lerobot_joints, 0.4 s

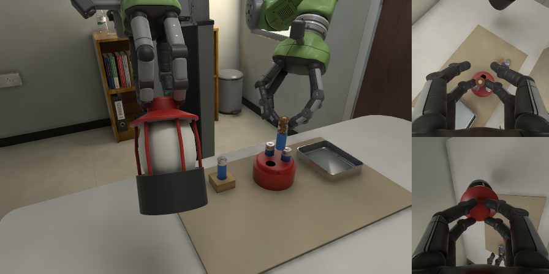R joints 6 7 35 86 37 -117 -144, 636 -264 238, 53 -9 -85, -85 3 -53, 10, tips 20 -12 144, 18 14 145, -18 14 145, -18 -16 145. L joints -15 11 24 75 53 -97 81, 612 -47 153, 35 -50 -79, -82 -57 0, 34, tips 18 25 147, 18 -25 146, -18 -14 145, -18 14 145. Torso joints 756. Base. Camera 966 -344 372, -80 34 -50, 40 92 -2
{"right_j1.pos": 5.6, "right_j2.pos": 7.1, "right_j3.pos": 34.8, "right_j4.pos": 85.8, "right_j5.pos": 36.8, "right_j6.pos": -117.2, "right_j7.pos": -144.0, "right_grip.pos": 8, "right_thumb_x.pos": 20.2, "right_thumb_y.pos": -12.0, "right_thumb_z.pos": 143.9, "right_index_x.pos": 18.4, "right_index_y.pos": 14.4, "right_index_z.pos": 144.5, "right_middle_x.pos": -18.4, "right_middle_y.pos": 14.4, "right_middle_z.pos": 144.9, "right_ring_x.pos": -18.4, "right_ring_y.pos": -16.2, "right_ring_z.pos": 145.2, "left_j1.pos": -14.8, "left_j2.pos": 11.1, "left_j3.pos": 24.1, "left_j4.pos": 75.3, "left_j5.pos": 53.2, "left_j6.pos": -97.0, "left_j7.pos": 81.2, "left_grip.pos": 27, "left_thumb_x.pos": 18.4, "left_thumb_y.pos": 24.7, "left_thumb_z.pos": 146.5, "left_index_x.pos": 18.4, "left_index_y.pos": -25.2, "left_index_z.pos": 146.4, "left_middle_x.pos": -18.4, "left_middle_y.pos": -14.2, "left_middle_z.pos": 145.3, "left_ring_x.pos": -18.4, "left_ring_y.pos": 14.4, "left_ring_z.pos": 145.3, "t1.pos": 756.1, "forward.pos": 0.0, "left.pos": 0.0, "turn_left.pos": 0.0}

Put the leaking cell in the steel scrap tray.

{"right_j1.pos": 5.6, "right_j2.pos": 7.0, "right_j3.pos": 34.8, "right_j4.pos": 85.9, "right_j5.pos": 36.8, "right_j6.pos": -117.1, "right_j7.pos": -144.0, "right_grip.pos": 0, "right_thumb_x.pos": 18.2, "right_thumb_y.pos": 7.7, "right_thumb_z.pos": 133.5, "right_index_x.pos": 18.4, "right_index_y.pos": -18.6, "right_index_z.pos": 124.5, "right_middle_x.pos": -18.4, "right_middle_y.pos": -18.7, "right_middle_z.pos": 124.7, "right_ring_x.pos": -18.4, "right_ring_y.pos": 19.6, "right_ring_z.pos": 124.2, "left_j1.pos": -4.7, "left_j2.pos": 8.0, "left_j3.pos": 26.0, "left_j4.pos": 76.5, "left_j5.pos": 60.5, "left_j6.pos": -103.0, "left_j7.pos": 75.3, "left_grip.pos": 27, "left_thumb_x.pos": 18.4, "left_thumb_y.pos": 24.8, "left_thumb_z.pos": 146.5, "left_index_x.pos": 18.4, "left_index_y.pos": -25.5, "left_index_z.pos": 146.8, "left_middle_x.pos": -18.4, "left_middle_y.pos": -1.6, "left_middle_z.pos": 140.7, "left_ring_x.pos": -18.4, "left_ring_y.pos": 1.8, "left_ring_z.pos": 140.7, "t1.pos": 756.2, "forward.pos": 0.1, "left.pos": -0.1, "turn_left.pos": 0.0}
